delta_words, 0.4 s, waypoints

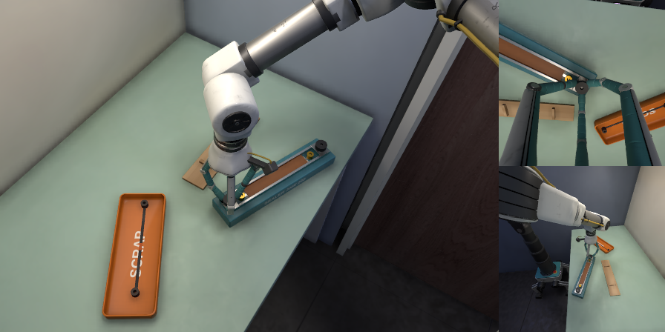R -1 827 493, 0 100 0, -83 0 -56, 22, tips 0 -18 199, 15 8 199, -15 8 199. Base. Camera 881, 4 82 58, 100 -5 0

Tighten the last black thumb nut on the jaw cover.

R up 1 tipaway 0 close 1t500499500i501500501m499500501 B500500500
